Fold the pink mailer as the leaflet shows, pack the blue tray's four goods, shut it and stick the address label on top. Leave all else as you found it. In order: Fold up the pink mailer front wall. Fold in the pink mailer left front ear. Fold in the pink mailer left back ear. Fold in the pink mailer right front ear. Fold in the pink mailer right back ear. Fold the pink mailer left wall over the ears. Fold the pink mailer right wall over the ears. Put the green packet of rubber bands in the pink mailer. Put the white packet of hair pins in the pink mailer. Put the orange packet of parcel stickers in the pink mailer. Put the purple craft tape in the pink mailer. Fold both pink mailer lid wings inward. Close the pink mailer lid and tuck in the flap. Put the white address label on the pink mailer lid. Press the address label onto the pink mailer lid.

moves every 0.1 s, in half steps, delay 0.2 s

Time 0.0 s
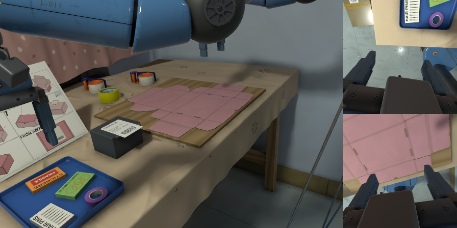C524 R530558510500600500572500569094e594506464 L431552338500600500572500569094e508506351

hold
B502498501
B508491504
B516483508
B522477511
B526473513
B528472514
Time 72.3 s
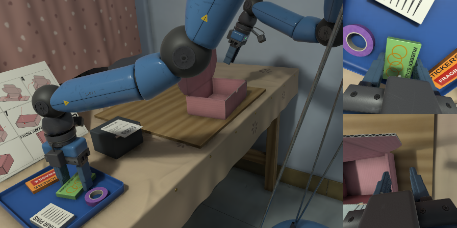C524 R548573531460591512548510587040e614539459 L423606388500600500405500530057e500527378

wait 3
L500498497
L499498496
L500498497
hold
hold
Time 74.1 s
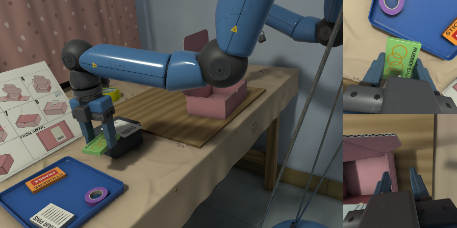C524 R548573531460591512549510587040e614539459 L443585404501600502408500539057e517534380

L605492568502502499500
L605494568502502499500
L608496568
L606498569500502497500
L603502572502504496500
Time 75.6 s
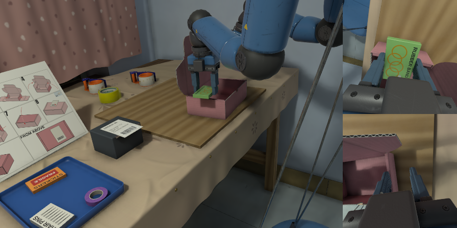C524 R548573531460591512549510587040e614539459 L517582468502600501413501550057e539537393

L553530588
L541562564500504500500
L523580535
L507582513
L501568502
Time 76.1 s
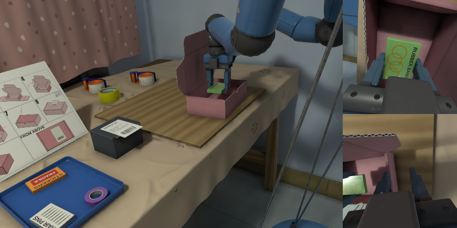C524 R548573531460591512549510587040e614539459 L532588493500600499415501553057e541529414

L502550499503500500517
L502528499
L500508500
hold
hold
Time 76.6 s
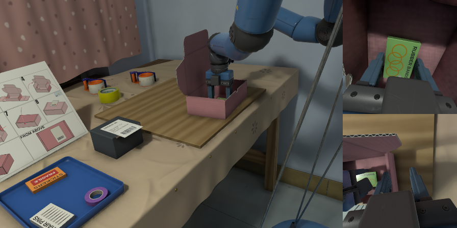C524 R548573531460591512549510587040e614539459 L533604495500600500416500554069e541527417

hold
L500448500
L498398497500500500494
L487392478503506500500
L472412454503514500500
L453452428506524501500
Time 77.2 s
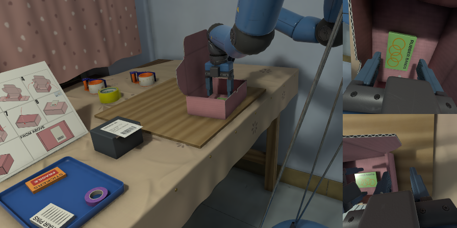C524 R548573531460591512548510587040e614539459 L532593495500600501416500554074e541528415

L439488408508530501500
L434504397510532500500
L434504397510532500500
L435506399510532503500
L435506402510534503500
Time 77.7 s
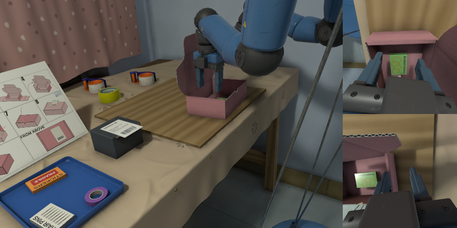C524 R548573531460591512548510587040e614539459 L519581475500600509430494571068e540536393

L434506400508532501500
L432508401507530503500
L427512405501528504500
L422514408493526507500
L417516412489524508500
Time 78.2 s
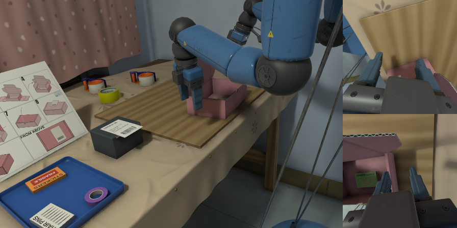C524 R548573531460591512548510587040e614539459 L501583447503598518455485588068e545539373

L416518413487524507500
L416516413487526507500
L417516412489528505500
L417516412491532504500
L418516409491534504500
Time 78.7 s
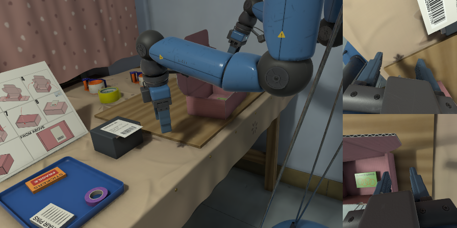C524 R548573531460591512548510587040e614539459 L478587422501600510479491597068e544539373

L418514409491534501500
L418514409491536501500
L418512409492534503500
L421512409494532502500
L421512407496532501500
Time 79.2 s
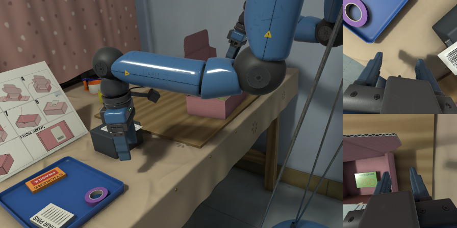C524 R548573531460591512548510587040e614539459 L455592398501600503511497599068e532538376

L421510407498530501500
L424508407498528501500
L426508410498528501500
L433508420500526503500
L446506435500520503500
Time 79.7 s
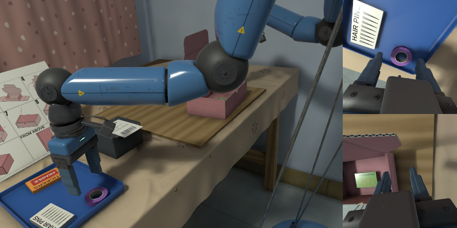C524 R548573531460591512548510587040e614539459 L434595372501600500539499592068e514533372

L470502462498512501500
hold
L500498500
hold
hold
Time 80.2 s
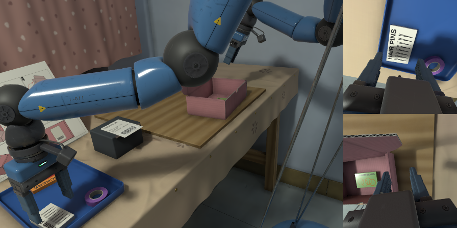C524 R548573531460591512548510587040e614539459 L422596358500600500553500585068e502528367

hold
L498528501
L497552502
L498548501
L499534498500500500500
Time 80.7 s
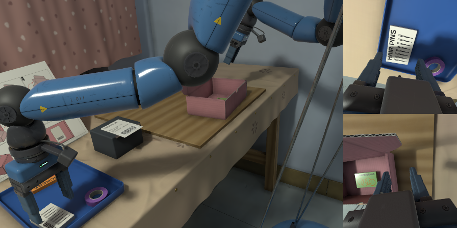C524 R548573531460591512548510587040e614539459 L422597358500600500553500585068e501527367

L500518500
hold
L500500500
L500500500500500500482
hold
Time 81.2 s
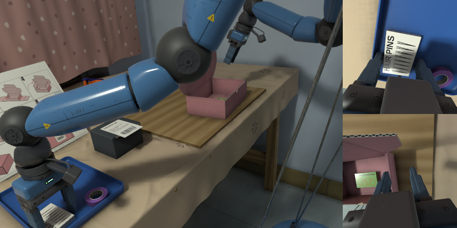C524 R548573531460591512548510587040e614539459 L422607359500600500553500585068e498526367

hold
hold
hold
hold
hold
L500500500500500500495
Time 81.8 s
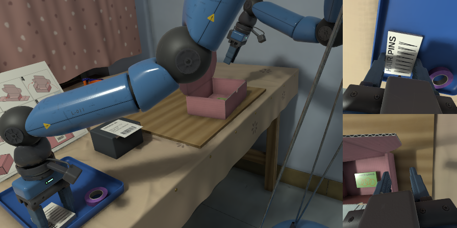C524 R548573531460591512548510587040e614539459 L422607359500600500553500585054e498526367

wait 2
L505468504500502500500
L512440513500506500500
L537444542500514500500
L564460570503522500500
L579474586503528500500
L582484591501530502500
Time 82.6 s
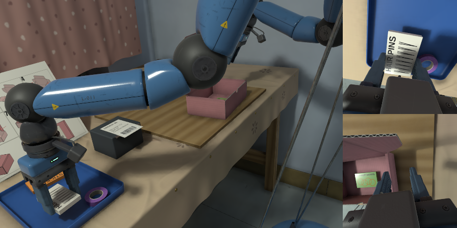C524 R548573531460591512549510587040e614539459 L428597365499600500560500580054e506530369

L585488592503532500500
L584488590506532501500
L586488589507534503500
L589486587508534504500
L590484585511534505500
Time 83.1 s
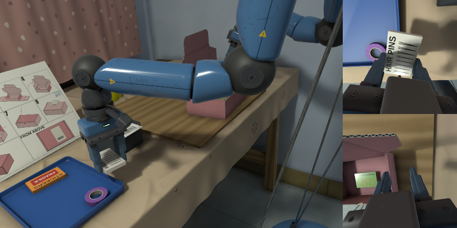C524 R548573531460591512549510587040e614539459 L451592390498600503580500560054e529538374

L590484585512534506500
L590484585511534505500
L590484585511534505500
L591482583515532504500
L593480581518532504500
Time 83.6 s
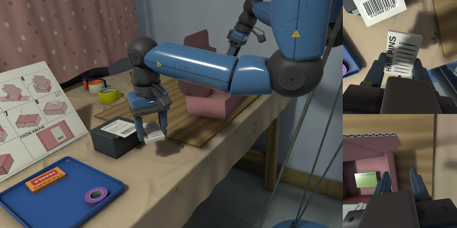C524 R548573531460591512549510587040e614539459 L473588411494599511594501534054e548539371

L594480580520532503500
L593480581518530504500
L581486590508530501500
L569492600497532500500
L559496607488534501500
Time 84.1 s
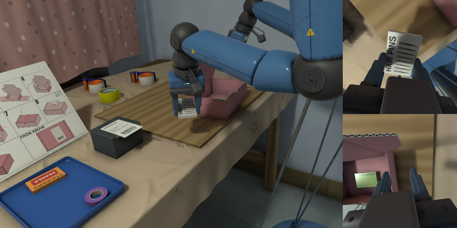C524 R548573531460591512548510587040e614539459 L501582436495596527600504502054e556538361

L556498610484534502500
L553498609482532503500
L553496609482532503500
L555496608482532503500
L554502604484532502500
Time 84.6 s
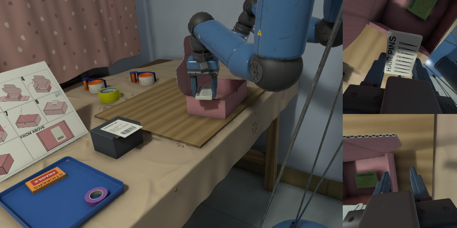C524 R548573531460591512549510587040e614539459 L516582466500599515596504471054e543539379

L547522594486528500500
L539546578487522502500
L523566545494514502500
L508576514
L500568500
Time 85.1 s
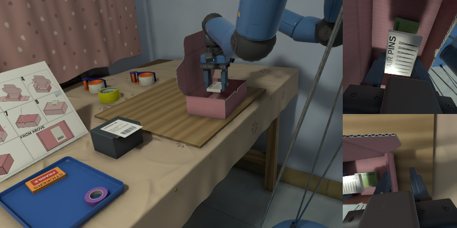C524 R548573531460591512549510587040e614539459 L529589491500600499585500447054e540531410

L499548498502500499517
L499526498
hold
hold
hold
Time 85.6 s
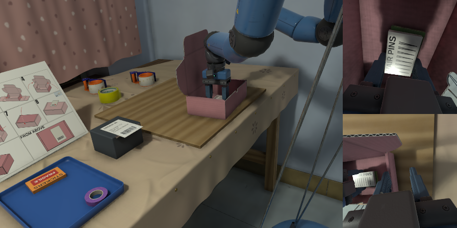C524 R548573531460591512549510587040e614539459 L530602491500600500584499446054e540529414

hold
hold
hold
hold
L500444500
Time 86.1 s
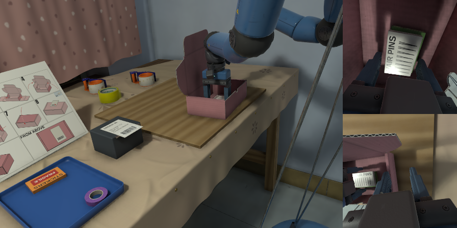C524 R548573531460591512548510587040e614539459 L529602491500600500584500446071e540529413

L498394494503498500523
L484398464509494499500
L472428429514490495500
L461462405520486493500
L454488390521482492500
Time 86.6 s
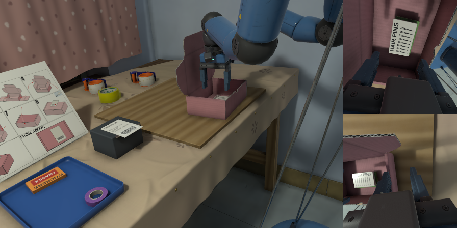C524 R548573531460591512548510587040e614539459 L528586488501600503586501448079e540532407

L450500386523482491500
L451502387524482493500
L453502389524482493500
L447502391523480494500
L429504403513474498500
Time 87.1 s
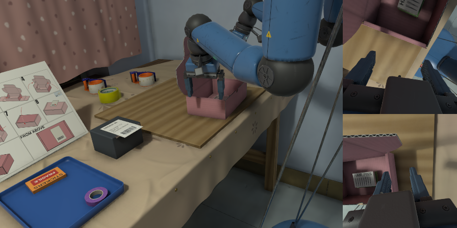C524 R548573531460591512548510587040e614539459 L516581459506597525593504463094e545539373

L410508419502470499500
L394512433493466500500
L383512446487464502500
L379510451488464501500
L377504452492464499500
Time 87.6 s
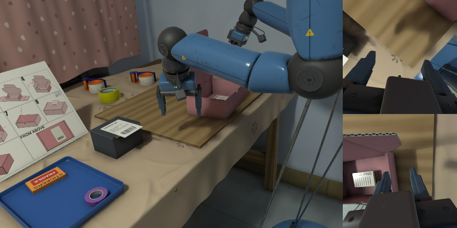C524 R548573531460591512548510587040e614539459 L494583434501594535599504488094e555538364

L379500451496466498500
L379496454499466498500
L379496454500466500500
L377496455500466500500
L377500455502466499500
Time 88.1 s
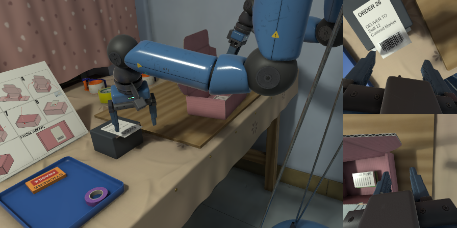C524 R548573531460591512548510587040e614539459 L457584420492595529597501524094e539539375

L377506455502466499500
L380518456502468503500
L383528456503470505500
L384534455503470505500
L388534457503470505500
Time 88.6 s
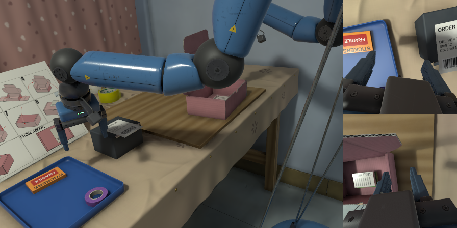C524 R548573531460591512548510587040e614539459 L424587408483595528585500552094e515534378

L402530462503472505500
L421522468503478505500
L454512481502488503500
hold
hold
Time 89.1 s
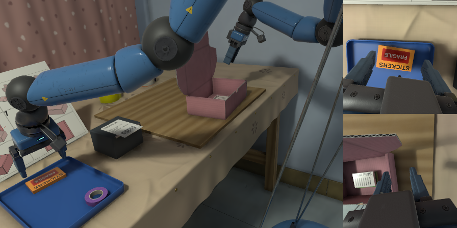C524 R548573531460591512548510587040e614539459 L398595398474593527571499571094e492521376

hold
hold
hold
L505516497491500509500
L511530495483500517500
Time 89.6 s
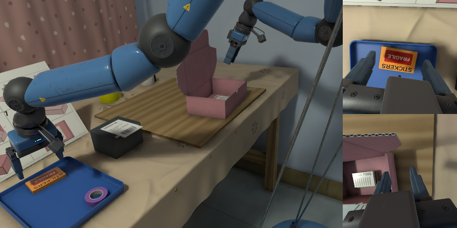C524 R548573531460591512548510587040e614539459 L398595398474593526570500571094e490520376

L510534497488500514500
L504532499495500506500
L497522495
L491508491
L493502493
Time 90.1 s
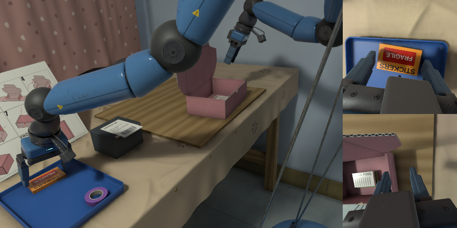C524 R548573531460591512548510587040e614539459 L400602397466592518570512571094e495524378

L498502497502500499500
L500506500509500491500
L500512500516500484500
L500508497513500488500
hold
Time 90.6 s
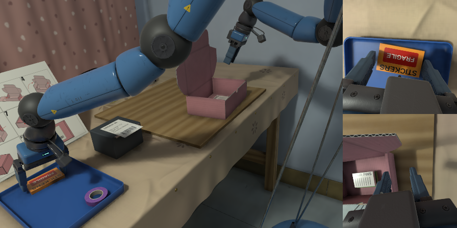C524 R548573531460591512548510587040e614539459 L398605396470593522570506571094e491521377

hold
L501498502500500500491
hold
hold
hold
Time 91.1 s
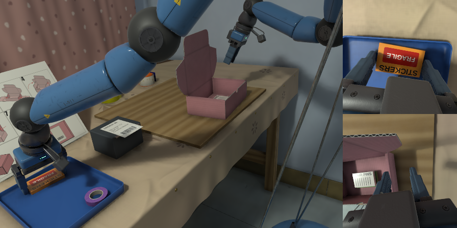C524 R548573531460591512548510587040e614539459 L398605396473593527570500571094e486517376

hold
hold
L500500500500500500495
hold
hold
L505466504
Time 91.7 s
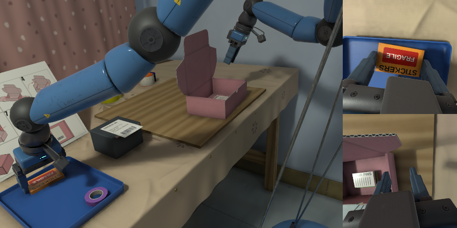C524 R548573531460591512548510587040e614539459 L398605396473593526570500571089e486517376

L516434508500504500500
L546432526503510500500
L574440545506518498500
L592448557509522499500
L600454561509524499500
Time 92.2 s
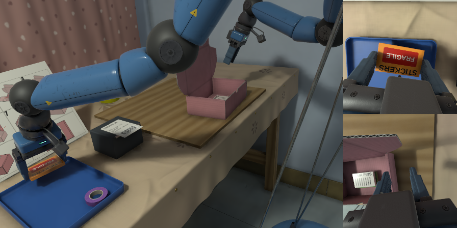C524 R548573531460591512549510587040e614539459 L403595398474592528573500569089e497525376

L607462564506526498500
L608466565506528501500
L611476566504528502500
L614484566502530503500
L615488565502530503500
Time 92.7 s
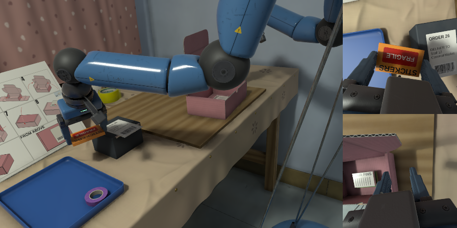C524 R548573531460591512549510587040e614539459 L430582415481591538586497550089e520535377

L616488562501530504500
L616490560502532503500
L618494558504534499500
L620496554506536498500
L623498552505536497500
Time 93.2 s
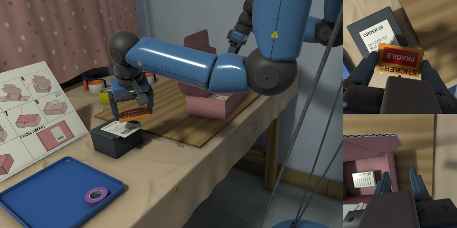C524 R548573531460591512549510587040e614539459 L462579432489590543597501524089e540539374

L622500550507536495500
L622500550508536494500
L618500556507536495500
L613500565503536498500
L595502582500532500500
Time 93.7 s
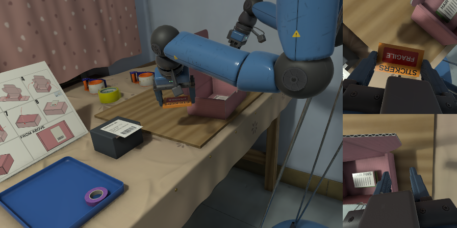C524 R548573531460591512549510587040e614539459 L495578447506587548600498491089e551539367

L576506600495528503500
L565508611491528504500
L561508616491526504500
L557514614492524506500
L555522608491524509500
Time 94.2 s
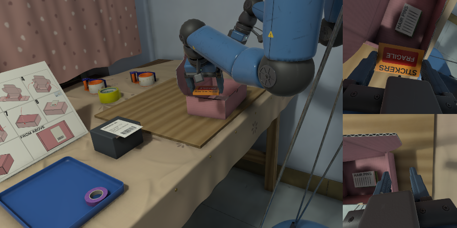C524 R548573531460591512549510587040e614539459 L519579471518589542593499463089e544539376

L543544577493518505500
L523570540497508502500
L508572514
L501558502503502500510
L500534500
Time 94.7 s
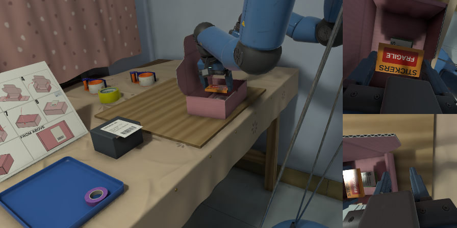C524 R548573531460591512549510587040e614539459 L531588494520593532585500448089e539535398

L500512500500500500500
hold
hold
hold
hold
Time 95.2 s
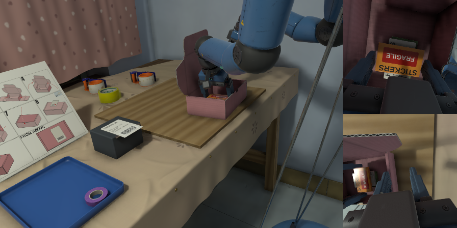C524 R548573531460591512548510587040e614539459 L532598495520593532585500447094e539535399

hold
L499446496
L496400488497498500480
L487410455488490497500
L476440419480484492500
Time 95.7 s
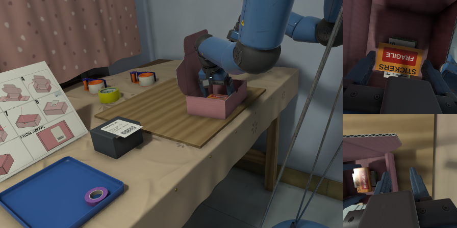C524 R548573531460591512548510587040e614539459 L531594495520593532585500447094e539535398

L461470400479478491500
L449494394480474492500
L438508397485470496500
L430516402490468500500
L427520405493466500500
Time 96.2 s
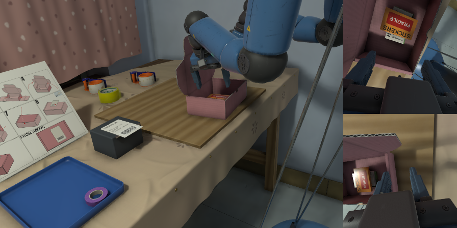C524 R548573531460591512548510587040e614539459 L523579474521595521592488462094e540538388

L427520405493466500500
L425520406493466500500
L425520406494466502500
L425520406494466502500
L425520406493466500500
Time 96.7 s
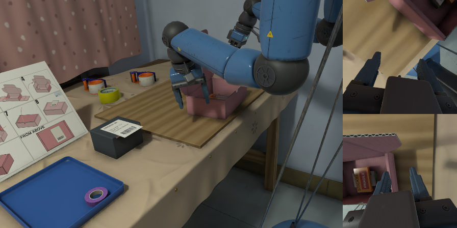C524 R548573531460591512548510587040e614539459 L503584447516597521599485494074e544539374

L424520407491464501500
L424518407490466503500
L422516408488468501500
L421516409486468500500
L421516409486466500500
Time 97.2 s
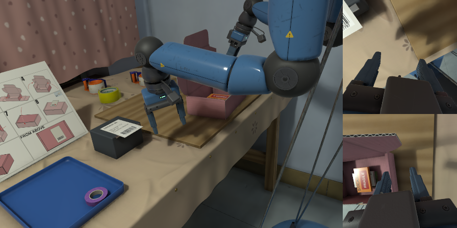C524 R548573531460591512548510587040e614539459 L482589422509598519595486527074e547539371

L418514409487466502500
L416512410487466502500
L417512412487466502500
L418512413488466504500
L421512417488466504500
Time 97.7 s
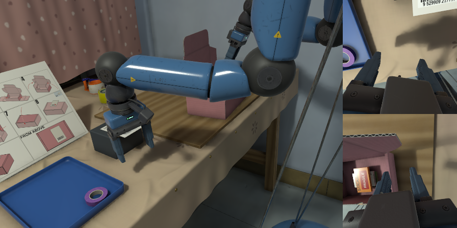C524 R548573531460591512548510587040e614539459 L460593397504599510582491556074e536539374

L429510425488470504500
L443506437491476504500
L467502464
L489500488498496501500
hold
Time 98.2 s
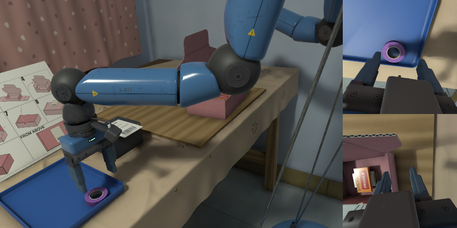C524 R548573531460591512548510587040e614539459 L440596376500600501563499578074e520536373

hold
L503526500498500501500
L503550500
L503548500
L500534500500502500500
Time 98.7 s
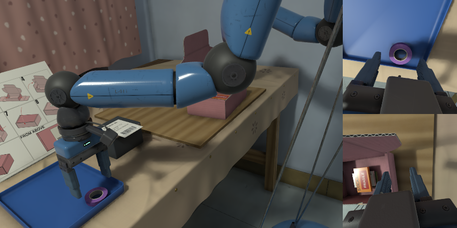C524 R548573531460591512548510587040e614539459 L439599375500600500561500579074e519535373

L500518500
hold
hold
L500498500500500500473
hold
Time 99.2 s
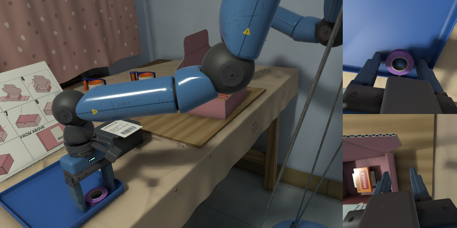C524 R548573531460591512548510587040e614539459 L439607375500600500562500578074e518535373

L500500500
hold
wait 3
L500500500500500500493
hold
hold
